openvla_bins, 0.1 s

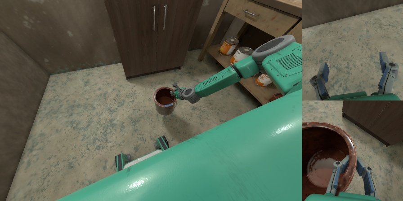R 170 -71 795, -32 -19 93, 82 -56 16, 8. L -468 695 479, -69 54 48, -28 -81 52, 116. Base. Head -22 57. Camera 1005, 0 -54 -84

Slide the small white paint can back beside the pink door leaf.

128 128 128 128 128 128 2 128 128 128 128 128 128 255 143 128 124 128 128
